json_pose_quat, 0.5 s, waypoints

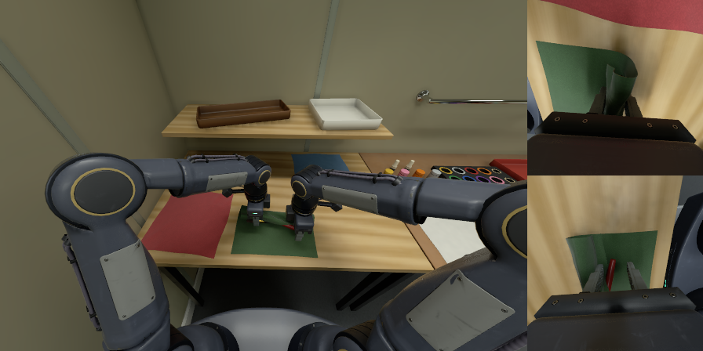R 363 -112 27, 0 0 -100, -100 3 0, 42. L 419 24 15, 0 1 -100, 100 -3 0, 30. Base. Head 0 42. Camera 56 0 549, 74 0 -67, 0 -100 0
{"right": {"position": [0.363, -0.112, 0.027], "rotation": [0.000, -0.698, 0.716, 0.000], "gripper": 0.042}, "left": {"position": [0.419, 0.024, 0.015], "rotation": [0.003, -0.717, -0.697, -0.001], "gripper": 0.030}, "base": [0.000, 0.000, 0.000], "head": [-0.001, 0.735]}

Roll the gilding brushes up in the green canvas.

{"right": {"position": [0.330, -0.116, 0.029]}, "left": {"rotation": [0.002, -0.718, -0.696, -0.001], "gripper": 0.027}, "head": [-0.001, 0.736]}
